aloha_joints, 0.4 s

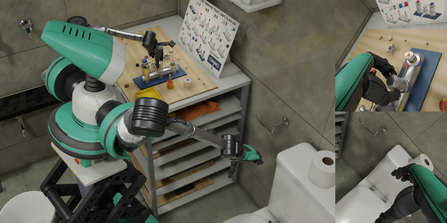R joints 25 146 -51 128 -7 13 129, 362 -468 933, 0 0 -100, 100 0 0, 96, tips 15 -12 123, 21 106 124, 4 106 125, -13 107 122, -28 104 102. L joints 118 56 -108 112 62 -88 98, 546 257 937, 0 0 -100, -75 -66 0, 28, tips 15 -22 125, 24 -66 126, 6 -64 125, -10 -40 66, -22 -40 59. Torso joints 200. Base. Camera -407 -1041 2045, 45 59 -67, 77 -63 -4
[2.063, 0.973, -1.879, 1.954, 1.074, -1.543, 1.711, 0.29, 0.015, -0.022, 0.125, 0.024, -0.066, 0.126, 0.006, -0.064, 0.125, -0.010, -0.040, 0.066, -0.022, -0.040, 0.059, 0.438, 2.555, -0.891, 2.229, -0.122, 0.226, 2.245, 1.00, 0.015, -0.012, 0.123, 0.021, 0.106, 0.124, 0.004, 0.106, 0.125, -0.013, 0.107, 0.122, -0.028, 0.104, 0.102, 0.200, 0.000, 0.000, 0.000]

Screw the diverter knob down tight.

[2.085, 1.160, -1.889, 2.014, 1.128, -1.166, 1.089, 0.10, 0.017, -0.046, 0.118, 0.022, -0.052, 0.122, 0.005, -0.055, 0.121, -0.010, -0.040, 0.062, -0.021, -0.040, 0.056, 0.439, 2.554, -0.892, 2.227, -0.122, 0.228, 2.244, 1.00, 0.015, -0.012, 0.123, 0.021, 0.106, 0.124, 0.004, 0.106, 0.125, -0.013, 0.107, 0.122, -0.028, 0.104, 0.102, 0.200, 0.000, 0.000, 0.000]
